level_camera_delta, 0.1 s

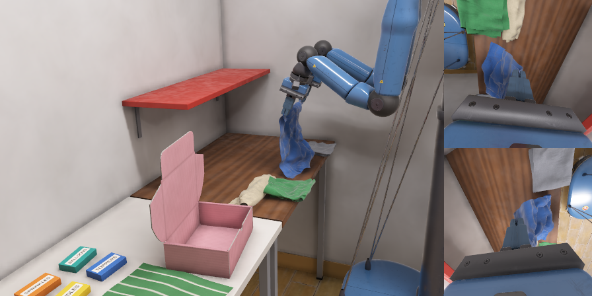R 334 373 1806, -33 93 15, 84 36 -39, 3. L 227 373 1576, -33 93 15, -85 -36 39, 3. Base. Camera 642, -1 31 95, 100 5 0

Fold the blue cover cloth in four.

R490508504499500498501 L491508504499500498499 B500500500
